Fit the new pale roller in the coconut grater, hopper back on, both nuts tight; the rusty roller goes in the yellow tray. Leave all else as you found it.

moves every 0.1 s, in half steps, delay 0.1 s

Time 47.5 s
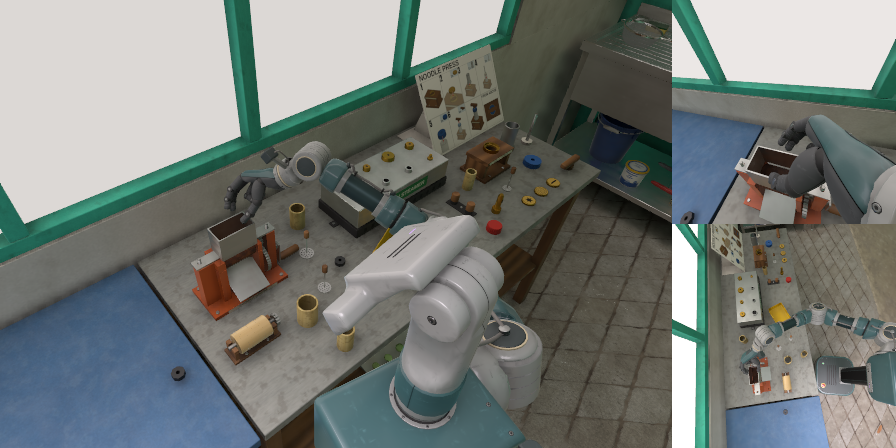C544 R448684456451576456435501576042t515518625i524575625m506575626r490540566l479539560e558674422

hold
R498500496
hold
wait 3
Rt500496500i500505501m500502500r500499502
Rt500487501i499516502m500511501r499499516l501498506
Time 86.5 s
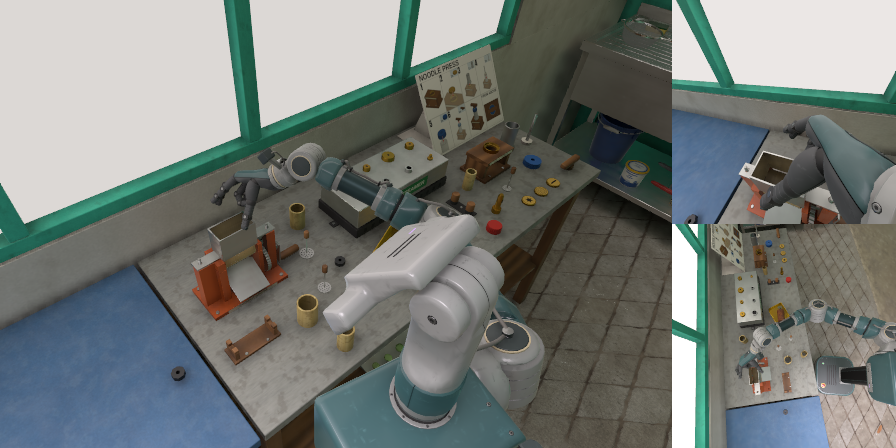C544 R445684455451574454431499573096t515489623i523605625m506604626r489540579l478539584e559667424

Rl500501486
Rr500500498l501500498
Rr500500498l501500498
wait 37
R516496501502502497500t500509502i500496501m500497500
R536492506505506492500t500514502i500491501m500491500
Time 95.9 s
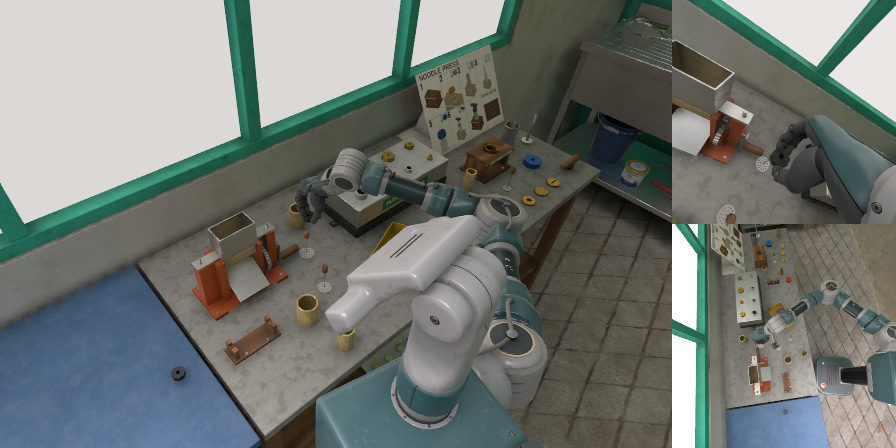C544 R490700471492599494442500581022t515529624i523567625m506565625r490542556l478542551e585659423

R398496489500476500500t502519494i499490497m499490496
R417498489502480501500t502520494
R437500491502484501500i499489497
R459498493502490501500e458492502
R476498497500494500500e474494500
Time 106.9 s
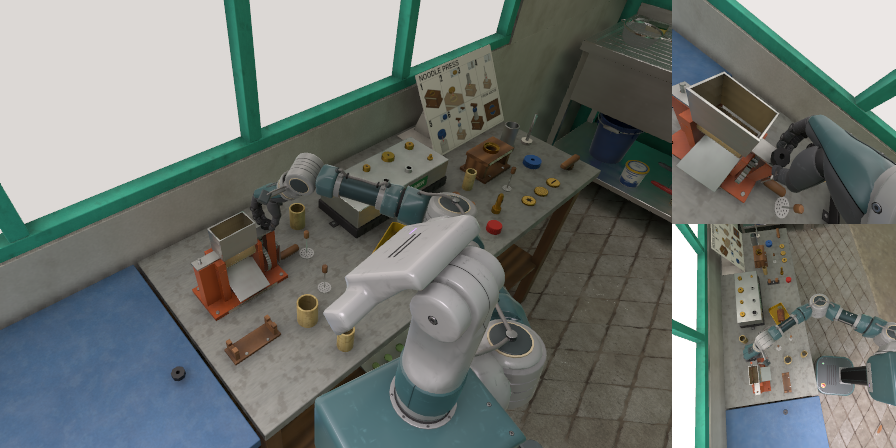C544 R463705469493599492427501568022t515530624i524567625m506567625r490540564l479539558e562660425

R499498497502540501500t505530487i498486496m500483493r500500497l501500497
R499498497501542498500t507534484i498484495m500481492r500500497
R501498498501544498500t509538482i498483494m500479491r500500497l500500498
R501498498500536500500i497483494r500500497l500500498e481492500
Rt513537482m499478490l500500498
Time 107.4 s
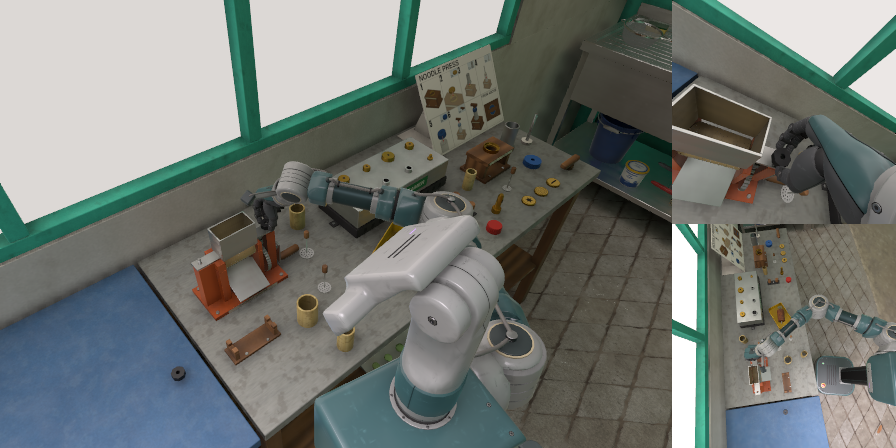C544 R463705468491599495453500588020t509531623i525566625m506566625r490540560l479539555e559660425

Rr500501498l500501498
hold
Rt515537482l500501499
Rt508520494i498491498m499489496
R499498497500500500500t499500500i500499500m500499500r500499501l500499501
Rt500499500i500501500m500501500l500499501
Rt500499500i500502500m500501500
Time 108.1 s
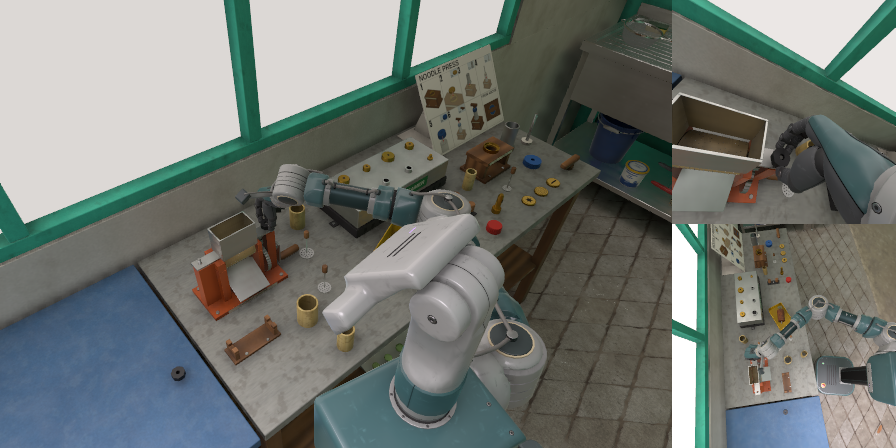C544 R463705468490599496460500592021t508530623i525566625m506567626r491541557l479540552e559659425

Rt501499500i500502500m500502500
Rt500498500i500503500m500503500
Rt503489500i499509500m500508500r500500502l500500502
Rt505490500i499509500r500500503l501499503
Ri499506500m500504499r500499504l501500505
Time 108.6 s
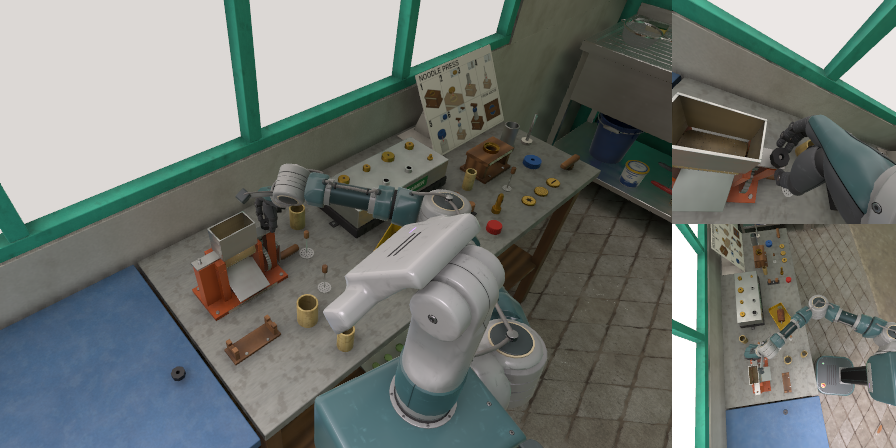C544 R463705469490599496460500592035t510523624i525574625m506573626r491540559l478539554e559659425

Rt503498500i499500500r500500502
R499496497t502500501r500500502
R499476497r499500502l500500502
R499452497
R499436494t501500500r500500502
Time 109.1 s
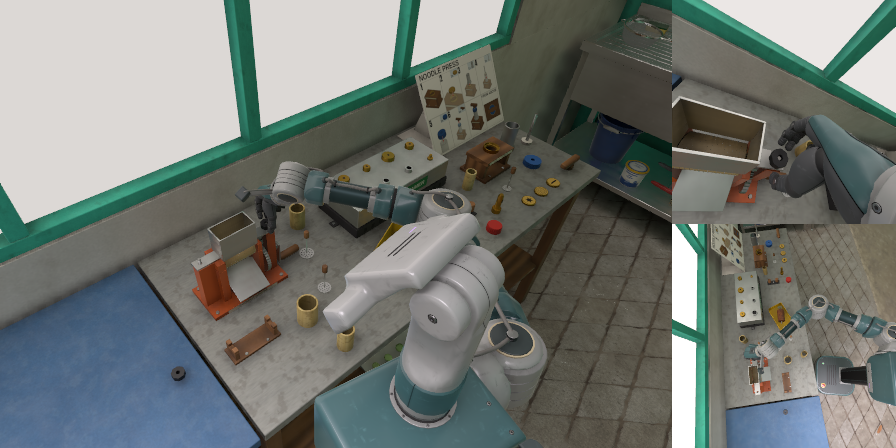C544 R463704468490599496460500592042t514518624i523576625m506575625r491539563l479539558e559658425

R496430488501496498500
R483430468502490497500r500501501
R469432445506484494500r500501501e481462500
R456452417510478492500e476466497
R449472401514472490500
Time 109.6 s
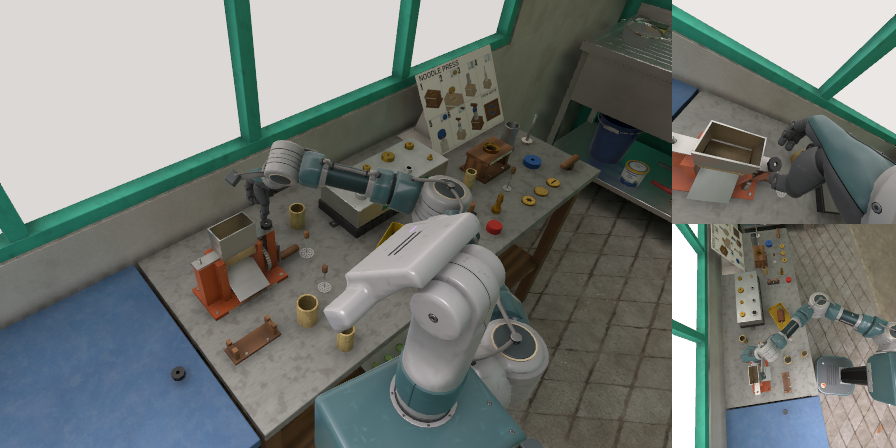C544 R459686461493600498453499588042t515519624i523576625m506575625r490540565l479539559e556650426

R445490393513468487500
R442494394515468488500
R443500392515468488500
R444500391512468489500e443484485
R444500391512468489500
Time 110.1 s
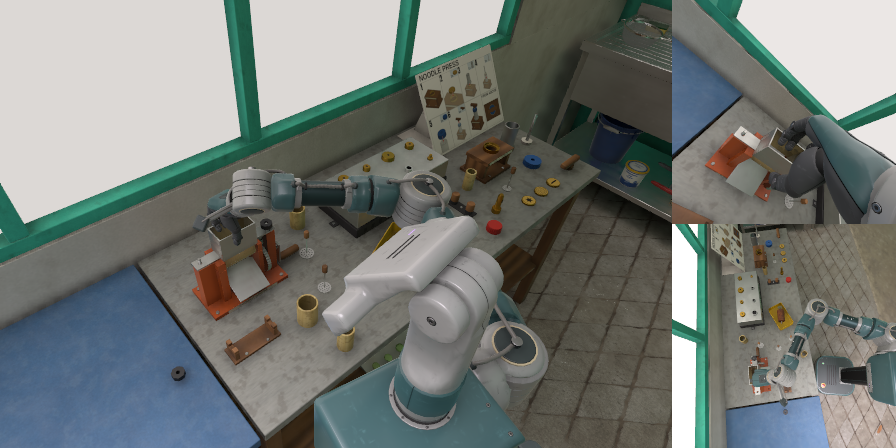C544 R447684438502600509432495574042t515519624i523576625m506575625r491540566l479539559e545646424

R445506393512468489500
R446522395512468489500
R449536398512470489500
R453556406511472490500e436516471
R457572418510476492500e444522472
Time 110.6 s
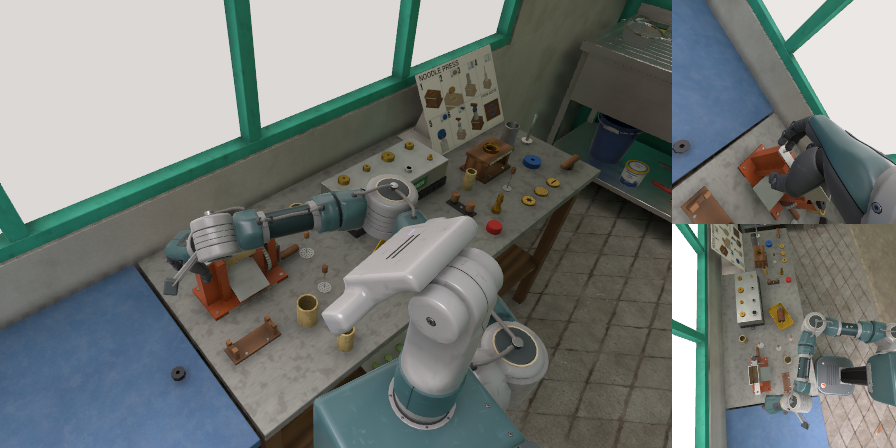C544 R432689410508597522413496549042t515519624i523576625m506575625r491540566l479539559e529644418

R465586432509480494500
R471596441508482495500
R476602449506484494500e469600473
R478604453505486496500e477620469
R480602457505488496500e483616463
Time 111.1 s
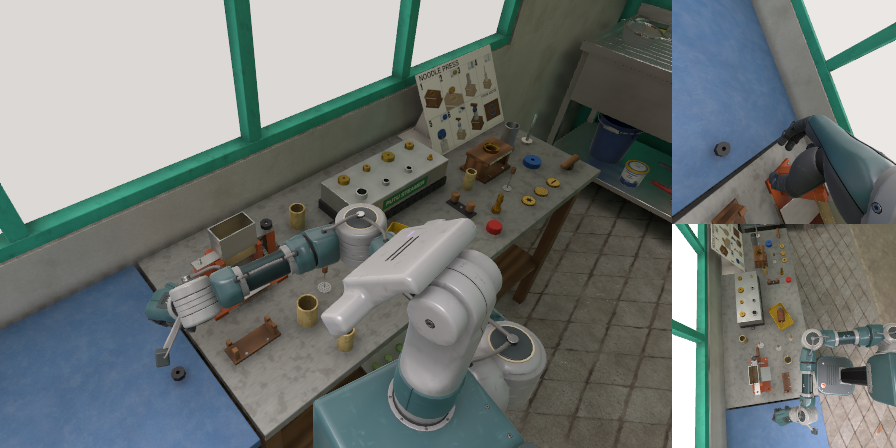C544 R424712394510595530406499534042t515519624i523576625m506575625r491540566l479539559e517656411

R481592459507488497500e483592460
R485576464504490498500e488576464
R488558474504494498500e491550470
R494538484503496499500
R496522491
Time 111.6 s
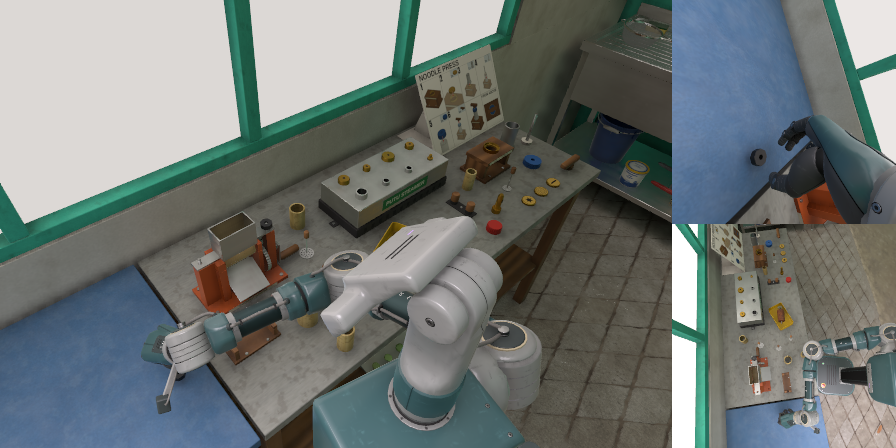C544 R420732386510593534403500526042t515519624i523576625m506575625r491540566l479539559e513679402

R499508494500498500500
R500502496
hold
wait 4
R503500499
hold
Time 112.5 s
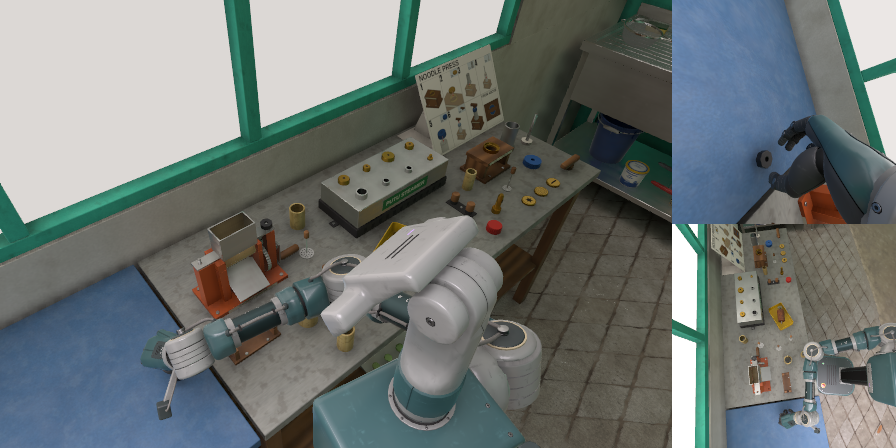C544 R419734385509593535403500525042t515519624i523576625m506575625r491540566l479539559e513680400

R503500499
hold
hold
R502520501t500501500e505526492
R503540502t500507499i500497500m500498500r500500499l500500499e510544485
R503550502t500502500i500499500m500499500r499500500l500500501
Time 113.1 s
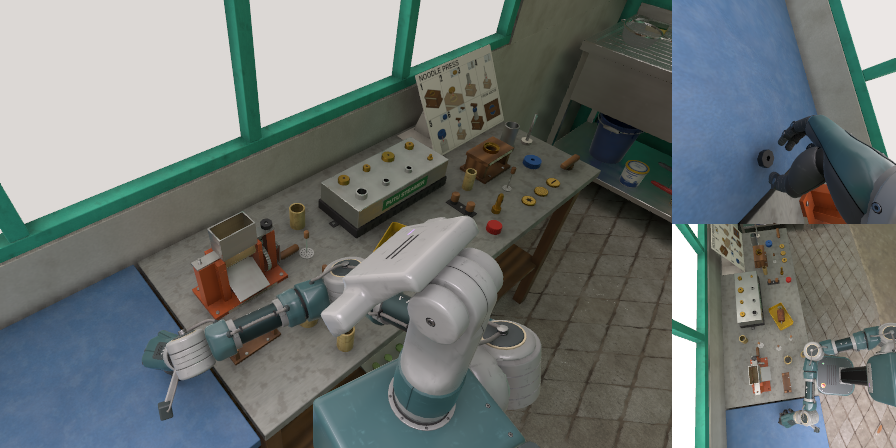C544 R420735385509593535403500525042t515519624i523576625m506575625r491540566l479539559e513682400

R502542501t500504499i500499500m500499500l500499500
R501526498t501510498i500495499m500495499r500501498l500500498
R501508498502498501500t500503500i500496500m500496500r500500501l501500500
Rt500506501i500491501m500491501r500500501
R501498498500498500500t499499501i500491501m500491501l500500501
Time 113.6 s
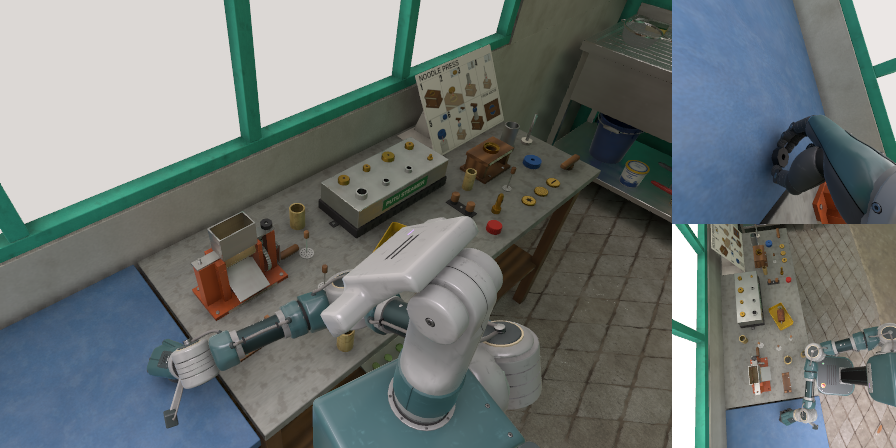C544 R420744386509593535403500524027t516528623i523571625m506571624r490540564l479539558e515688398

Rt500502500i500496500m500496500
Rt501506498m500499499r500500499
Rt502517495i499497498m500497497r500500497l500500498
Rt502524492i499492497m499492496l501500497
R503498499t502521493i499490497r500500497
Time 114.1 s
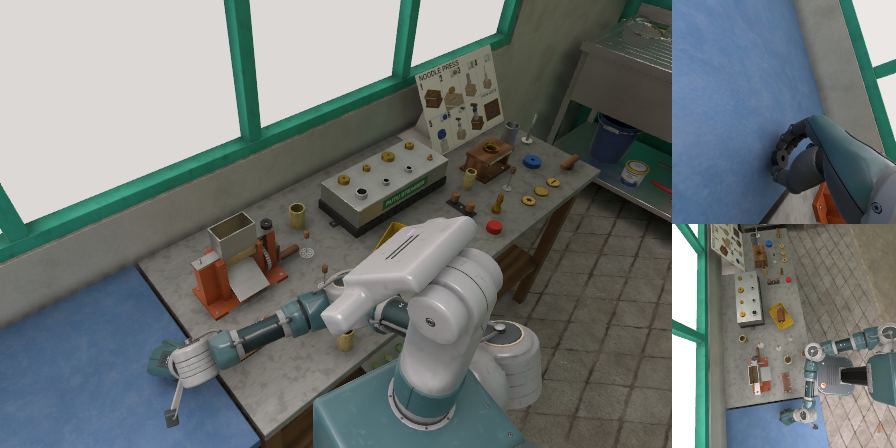C544 R420744386509593535403500523024t515528624i524567626m506567625r490540565l478539559e515688398

R502482501i499489497m500490496r500500497l501501497
R501462506t502519494
R503444518r500500497l501501498
R506438532i498489497r500501497l500500498
R508430550
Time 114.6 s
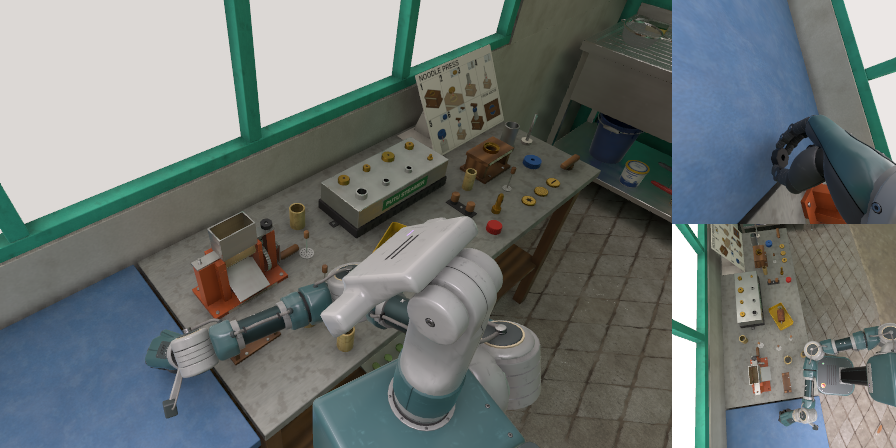C544 R420736388509593535403500523022t516529623i524567625m507567625r490540560l479540554e515685400

R510424563r500501497l500500498
R511420571e520446539
R511420571500502500500e519430541
R510418573r500501499l500501499e519424538
R511420576e523438531
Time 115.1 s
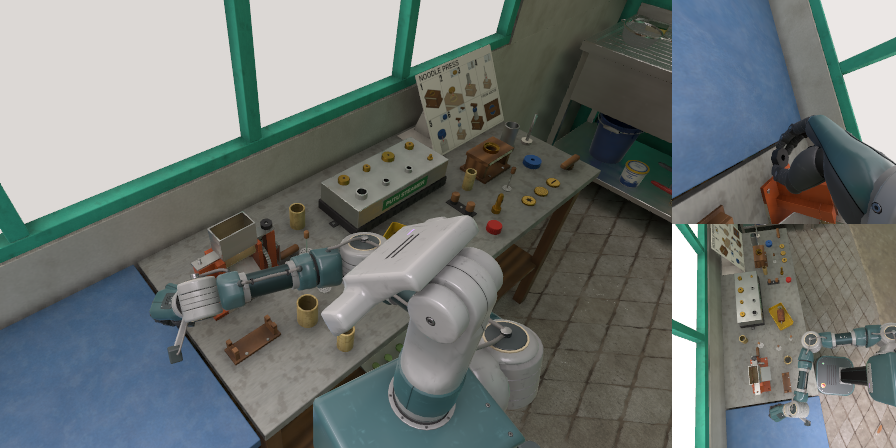C544 R423717405509593535403500524022t516529623i524567625m507567625r490541557l479540552e520673409

R512426579
R512434581r499501499l500501499
R513448584
R512462581
R511482569
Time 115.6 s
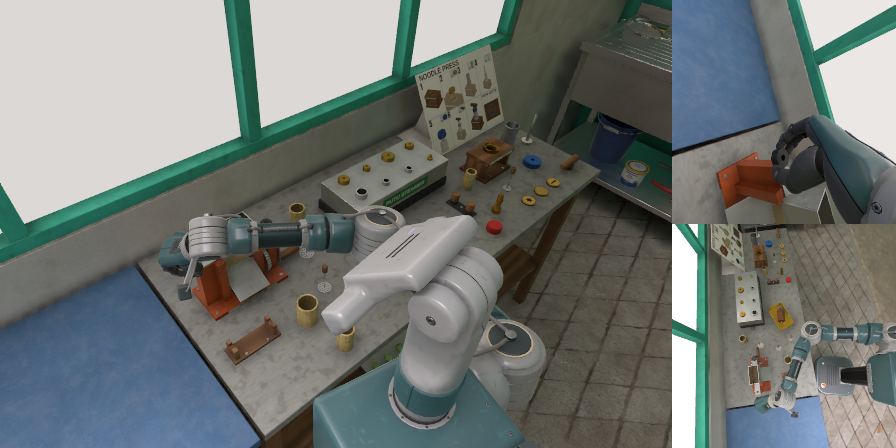C544 R426700426509593535403500524022t516529623i524567625m507567625r490542556l478542551e526661415

R507492552
R505500534
R503502518
hold
hold
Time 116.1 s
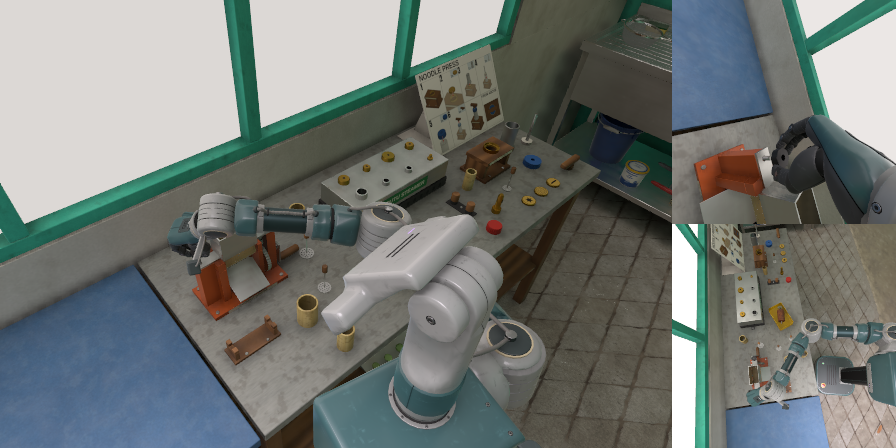C544 R427699437509593535403500524022t516529623i524567625m507567625r490542556l478542551e528660417

hold
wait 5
R498498496
hold
hold
hold
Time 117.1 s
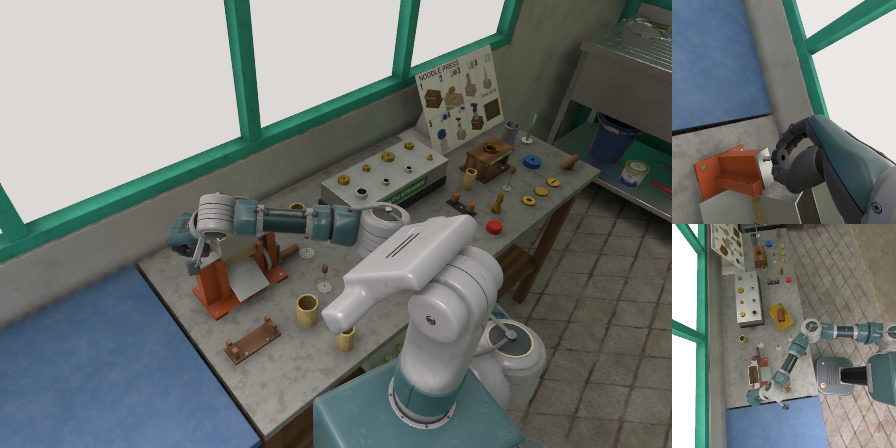C544 R427699437509593535403500524022t516529623i524567625m507567625r490542556l478542551e528660417

R501502498495502504500
R500504500490502508500
R502508501491500506500
R501510498
R499512497
R499512497
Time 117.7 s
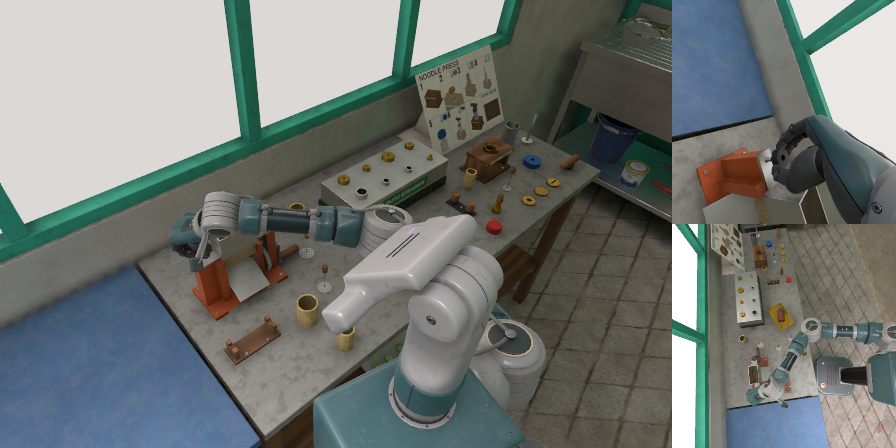C544 R427700437506595530403498525022t516529623i524567625m507567625r490542556l478542551e530662417

R499512497
R501512498e500500500
R499508497
R499500497
hold
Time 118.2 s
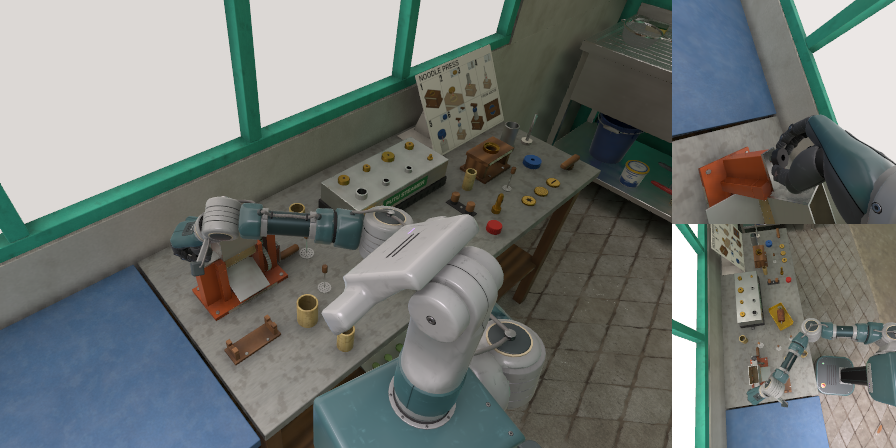C544 R427703437506595530403498525022t516529623i524567625m507567625r490542556l478542551e530663417

R499500497
R499500497500504500500
R499502497500516500500
R499504497500532500500
R497506498500540500500
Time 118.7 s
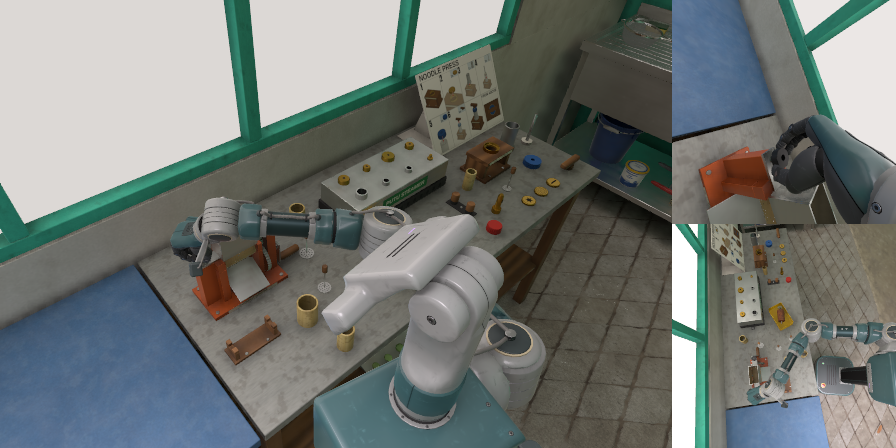C544 R427703437507595530404498529022t516529623i524567625m507567625r490542556l478542551e529663417

R497504498500538500500t501515496i499492498m499493498
R498502499500526500500t501505499i500497500m500498500
R498502499501514498500t501500500i500501500m500501500
Rt501499500i500502500
R500502504503500499500t501499500i500503500m500502500
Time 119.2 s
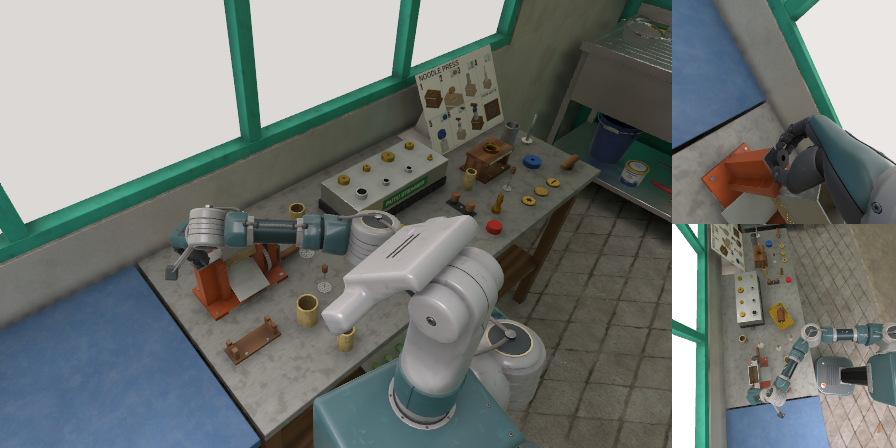C544 R427704437514595527415498553024t514528624i524567625m506567625r490542556l478542551e524663414

R493502529505492496500t501499500i500503500m500503500
R485500542508484491500m500502500
R464498494507482493500e466480483
R456498427504482498500t501505499e467474484
R496498402502482501500t505507499e511484509
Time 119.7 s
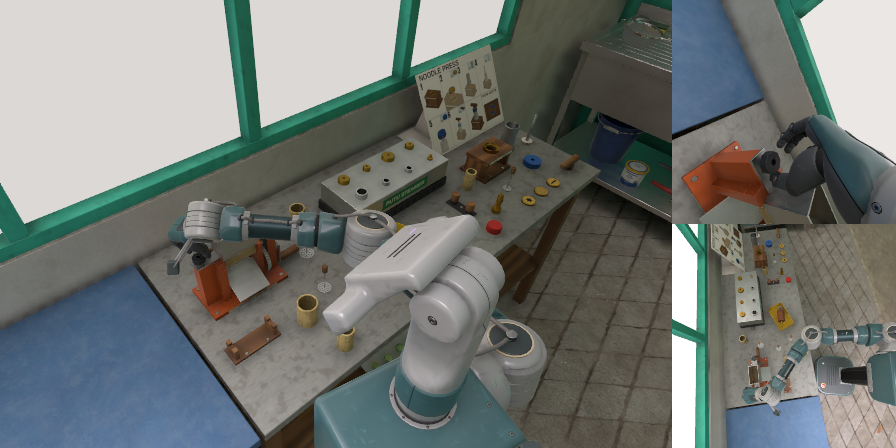C544 R425705443517594531412500548034t515521624i524570625m507570625r490542556l478542551e520661412

R545494429502482501500t511515498e557496534
R575500517t504506499r500499502l500499501e577502542
R559500583t500499500r501497503l501497503
R504502598498502499500t498496501r500498506l501498505
R459504564m497488498
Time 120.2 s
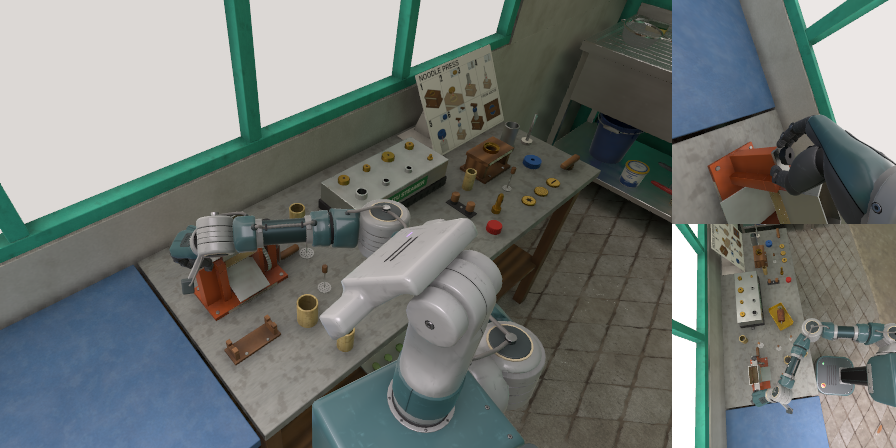C544 R429704435512593535406499535035t517527623i525573626m509580626r490541557l478541552e529659418

R434502477m499497500
R445498411i499499500m500500501r500501503l500500503
R500496400r500500502l500500502e500498500
R546494432t511511500m500501500r500500502
R573498520501502498500t504505500r500500502l501500501
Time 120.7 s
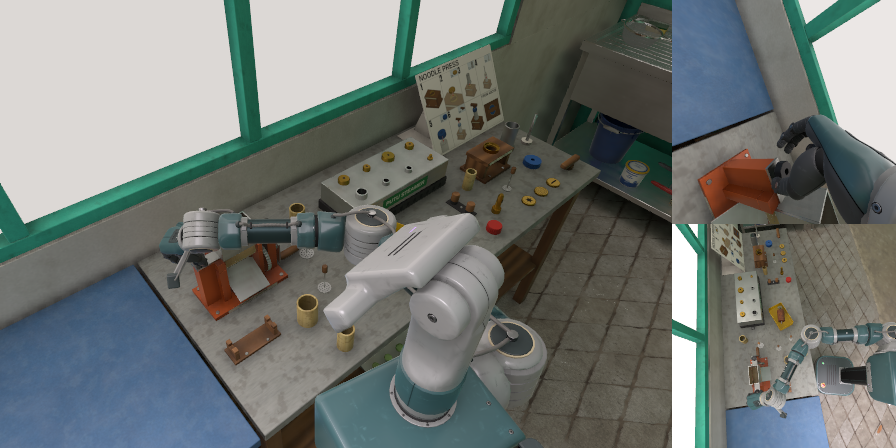C544 R422705432513593533407500536037t512519624i524571625m506570626r490541563l478539557e522659413

R556502583t501501500r500500502l501500501
R506504599
R459506564m498488498l500500501
R432502476m500497499e428494461
R445496411e444496469
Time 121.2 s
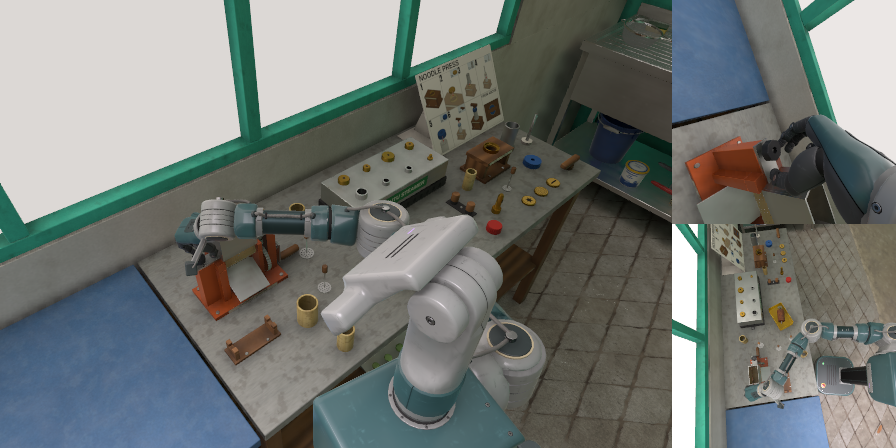C544 R427705444514593533407500537033t516523624i524571626m506571625r490540566l479539559e526659416

R500496400m500501500e500502500
R547494430t509511500e548502526
R573498520t503505500e569498537
R558500584t500501500
R505502600
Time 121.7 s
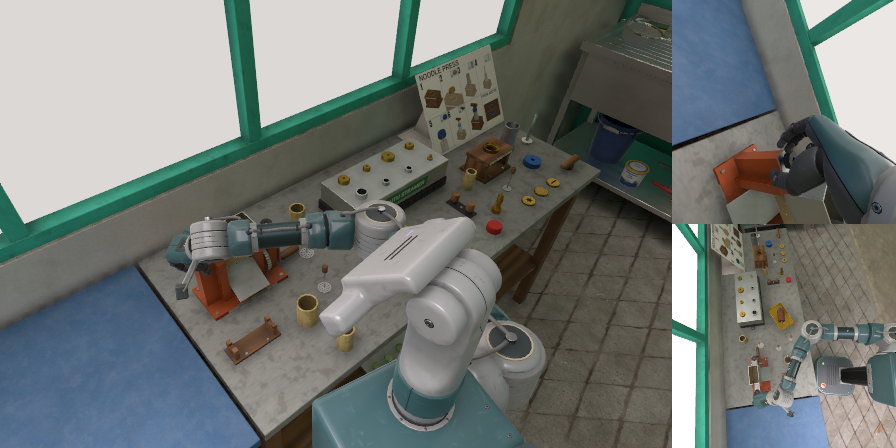C544 R428704430512593534406499535034t516523624i523571625m508574625r490540566l478539559e528658417

R458506566m498488498
R434502477m500497499
R445496411m500499500
R500496400m500501501e500498500
R546494432t510511500
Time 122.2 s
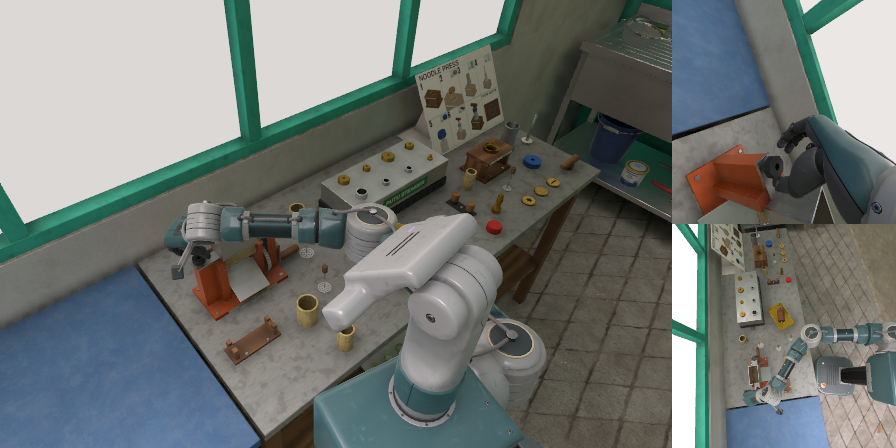C544 R423705439514593534407501537042t507513624i523571625m506570625r490540566l478539559e521659413

R573500523t504505500
R559502578t501501500
R515504566
R480506516m498488497
R471504482t499500500i499491499m500496499
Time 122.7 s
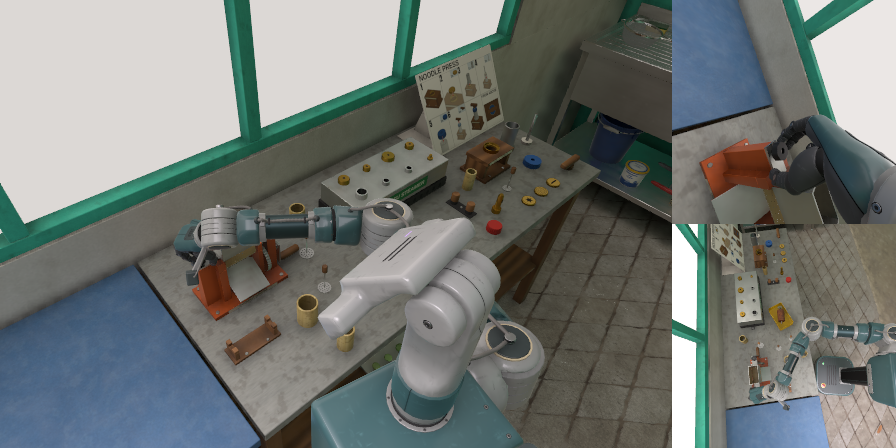C544 R430704437512593534406499535040t516523624i525578626m507578627r490540566l478539559e530659418

hold
Ri500499500m500501500
Ri500501500
R498500503
R489498529
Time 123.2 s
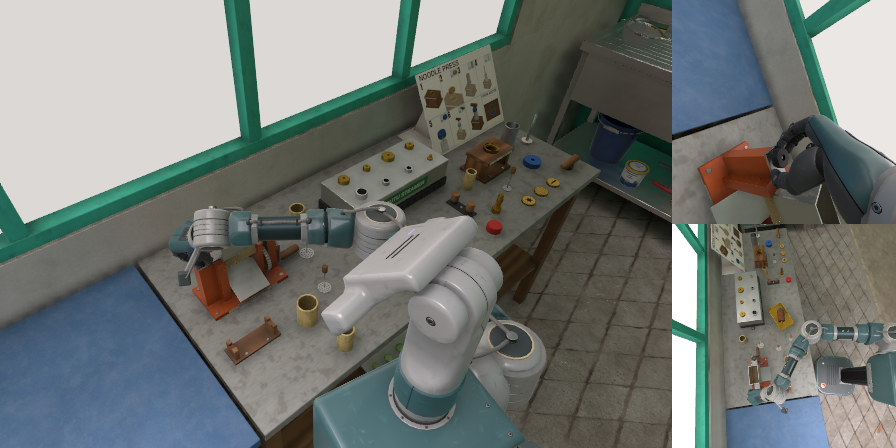C544 R427705437514593534407500537032t515523624i524570625m506571625r490540566l478539559e526659416

R478498545e475492487
R465498495
R463498424
R503498402499496502500
R547494430501492503500t510511499
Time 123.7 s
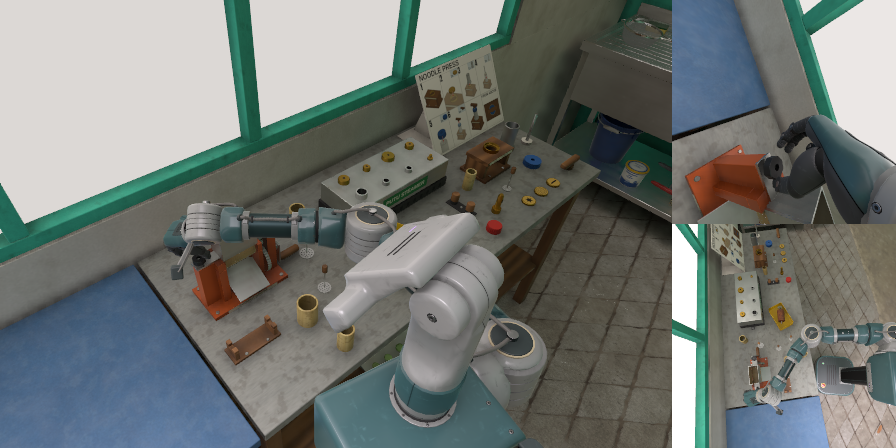C544 R423705439514593534407501537042t506513624i524571625m506571625r490540566l478539559e521658413

R573500523500492500500t504506499e574500540
R558502580498490499500t501501500
R513504565499490497500m499496500
R480506513501490498500m498489499
R472502480501492498500i498492499
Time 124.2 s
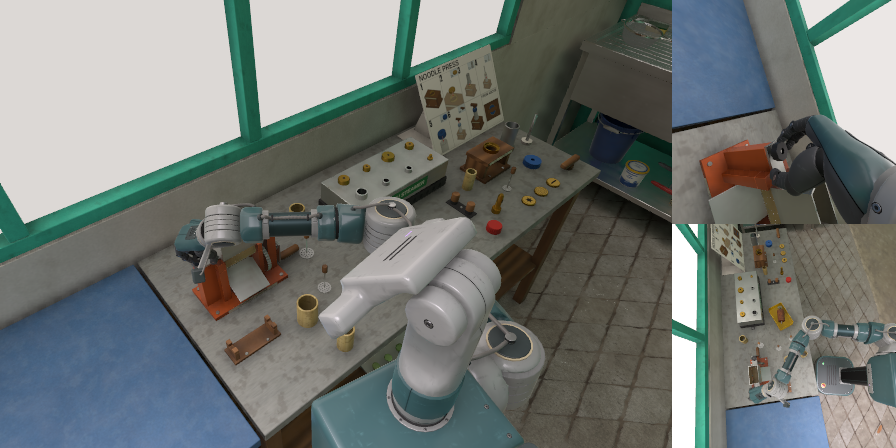C544 R430704437510593534404499528039t516524624i526578626m507577626r490540566l478539559e531658419

Ri499495499m500499500
Ri500499500m500501500
hold
Rt499502500i500499501m500497500
Rt499508500i500496500m500495500
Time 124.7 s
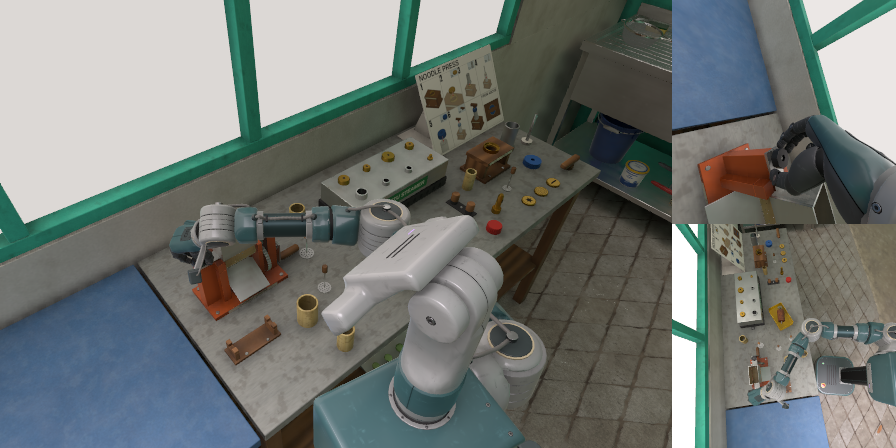C544 R427705437510593535403501525032t516523624i524570625m506571625r490540566l478539559e529659417

R499500497500502500500t500505500i500495500m500495500
Rt500505500i500494500m500495500
Rt501507498i499496499m500496498
Rt502523492i498489496m500489495r500500498l501500498
R500500496500502500500t505537483i497482493m499483491r500500497
R499498497502516501500t505540481i498480493m499481491l501500497
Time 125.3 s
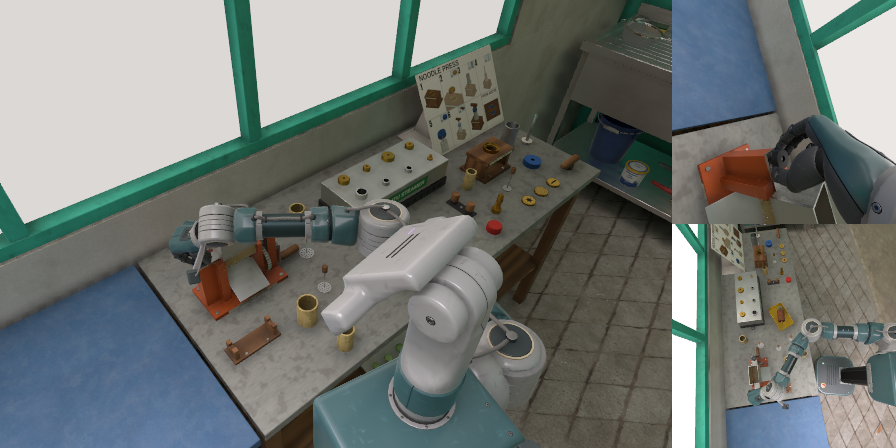C544 R427705437510593535403501526023t515528624i523566625m506566625r490540565l479539559e528659417

R498498496502530501500m499480491r500500497
R497498498500538500500r500500497l501500498
R497498498500542500500t507539481i496481493l500500498
R498498499500542500500t509539481r500500497l500500498
R498498499501540498500
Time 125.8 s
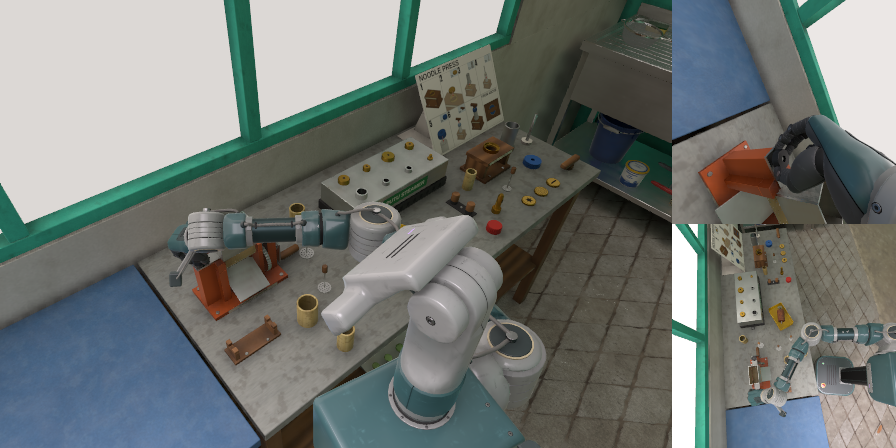C544 R427705437516593532411500545021t511529624i525564625m506566625r490540561l479539556e523659414

R500498500501528498500t513540481r500501497l500501498e471490482
R501498498500500500500
hold
Rt515541480r500501498l500501498
hold
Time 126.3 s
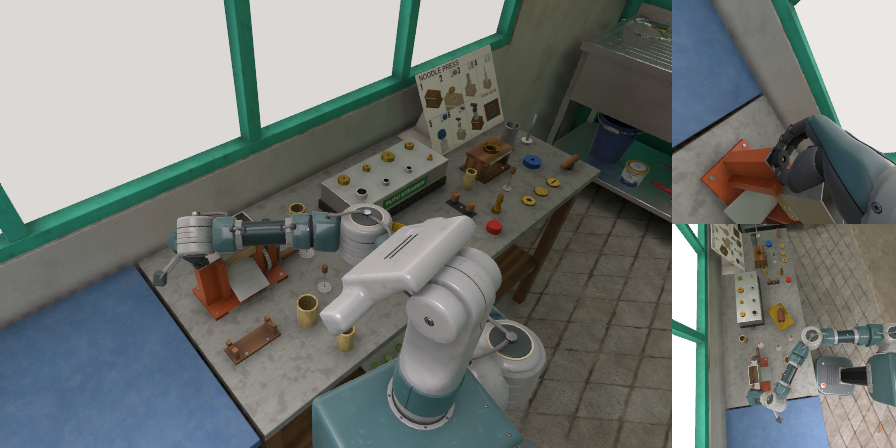C544 R426705437520594529420499559021t510529624i524563624m506565625r490541558l478540553e520658412

hold
Rt514539482i497483494m500482492r500501499
Rt507520494i498492498m500491497r500501500
R502498497500500500500t499500500i499500500m499500500r500500501
Rt500499500i499501500m499501500r500499501
R501500498501500498500t500499500i500502500m500501500
R501500498t501498500i500502500m500501500
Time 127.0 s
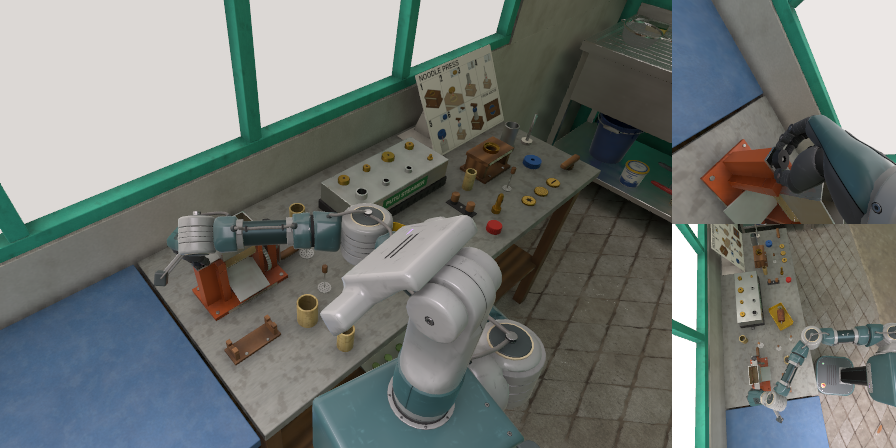C544 R426705437520594529419499559024t509527624i524565625m505567625r490542557l478541551e520658412

Rt501497500i500503500m500502500
Rt503490499i500510500m500509499r500500503l500500503
Rt504491500i499512500m501509500r500499504l500499503
Rt504495500i499507500m501506500r500499503l501498506
R499496497i499501500m501501500r500499505l500499504
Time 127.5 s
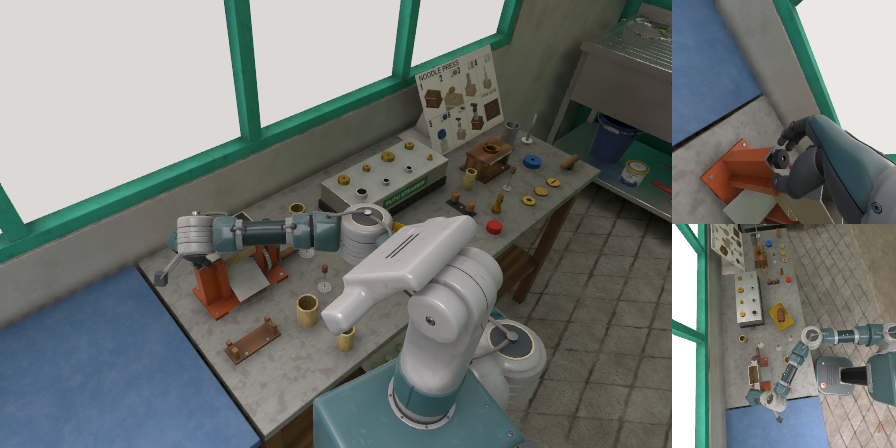C544 R426705437521593529419500559044t513518624i524577625m506576625r490541560l478541554e519658412

R502480497i500498500m500499500l500500503
R503458495501500503500r500500504l500500502
R509446489500498507500
R515446484501496513500r500500502
R523450475503496521500l501500501
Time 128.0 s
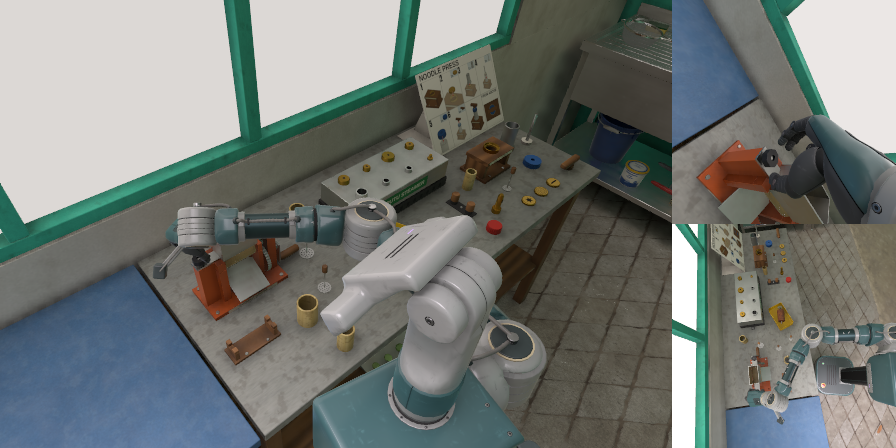C544 R427697436518594529419497558043t514518624i524576625m506576625r491540565l478539558e521655413

R529456469505496529500
R535460463505494534500
R536462462503494535500l500500501
R537462460505494534500
R535462460506494535500
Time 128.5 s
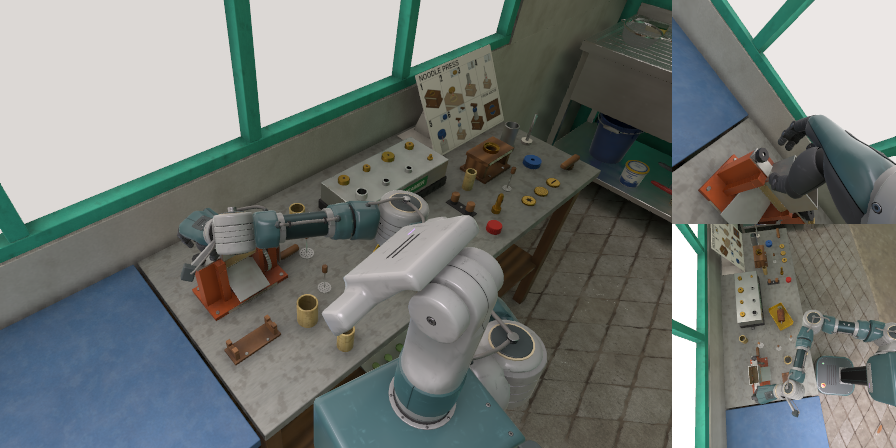C544 R434686428490594533421473554043t514518624i524576625m506576625r490540566l479539559e537656421

R533466464506494532500
R528470468503494528500
R521478475502496520500
R515484481502498515500
R508490488
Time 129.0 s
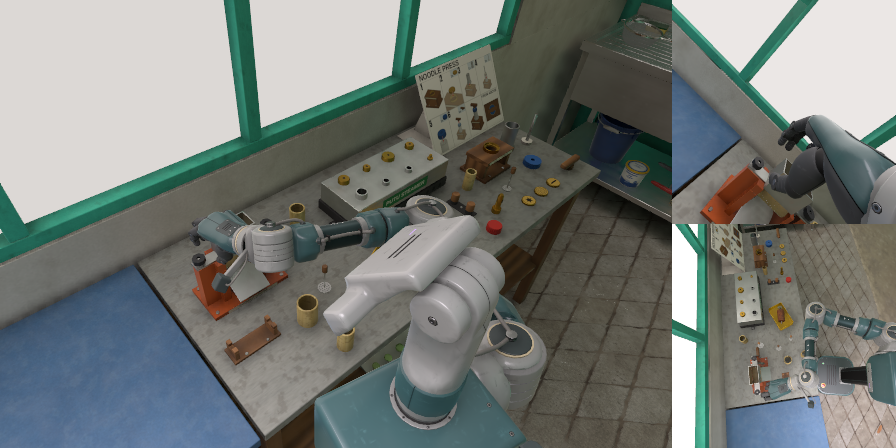C544 R441679421467587535427452549043t514518624i524576625m506576625r490540566l479539560e550661424

hold
R499498497500500500500
hold
R499500497
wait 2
R497502498
hold
